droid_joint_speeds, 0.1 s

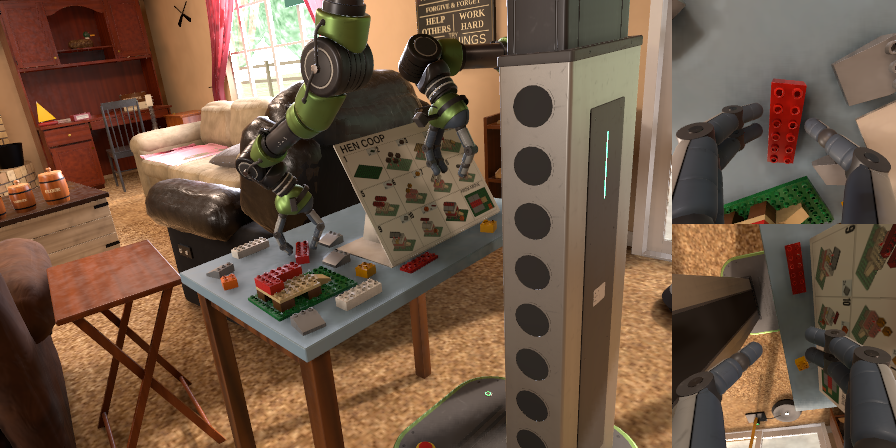R joints -65 -19 114 39 -107 77, 121 18 202, 0 0 -100, 100 -8 0, 43, tips 0 -31 145, 12 29 147, -12 29 147. L joints 7 11 52 28 -93 40, 434 212 26, 0 0 -100, -59 -80 0, 42, tips 0 30 145, 12 -29 146, -12 -29 147. Torso joints 796. Base. Camera -511 834 462, 74 -58 -33, -65 -75 -13

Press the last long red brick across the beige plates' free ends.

[0.00, 0.00, 0.00, 0.00, 0.00, 0.00, 0.66, 0.000, 0.000, 0.000, 0.000, 0.000, 0.000, 0.000, 0.000, 0.000, 0.00, 0.00, 0.00, 0.00, 0.00, 0.00, 0.66, 0.000, 0.000, 0.000, 0.000, 0.000, 0.000, 0.000, 0.000, 0.000, 0.000, 0.000, 0.000, 0.00]
